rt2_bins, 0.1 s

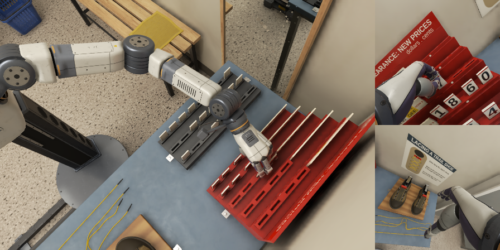R 497 6 506, 0 0 -100, 100 0 0, 96, tips 15 -12 123, 21 106 124, 4 106 125, -13 107 122, -28 104 102. L 614 629 141, 41 2 -91, -91 -1 -41, 0, tips 20 -60 114, 22 -73 128, 3 -68 128, -9 -33 67, -20 -33 62. Base. Camera 713 439 990, -37 10 -92, 55 82 -13

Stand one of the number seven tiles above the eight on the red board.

0 128 128 128 128 128 128 0 128 128 128 128 128 128 128 128 128 128 128 128 128 128 128 128 128 128 128 128 128 255 126 140 135 127 124 128 128 124 129 128 128 128 128 128 128 128 128 128
